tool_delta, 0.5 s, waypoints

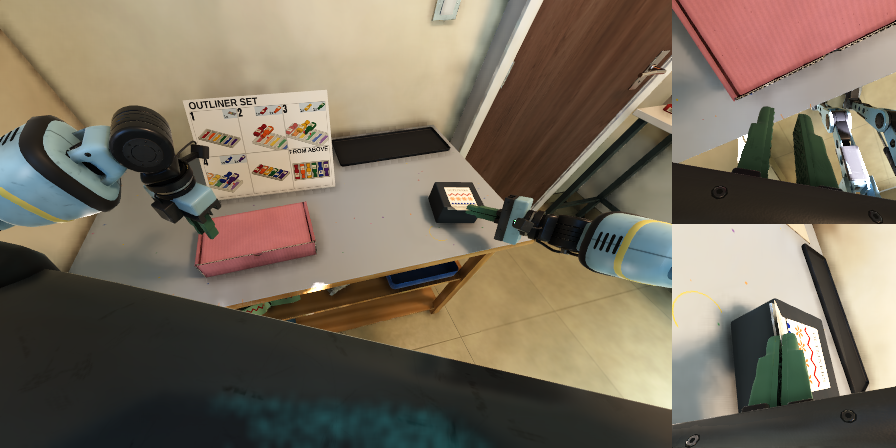R 374 499 450, -67 35 66, 0 -88 47, 0. L -267 400 305, 1 100 0, 91 -1 -43, 18. Base. Head 12 51. Camera 590, 0 78 62, 100 0 0

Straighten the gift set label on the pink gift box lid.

R520551476501500500499 L513491505500500512497 B500500500 E499500
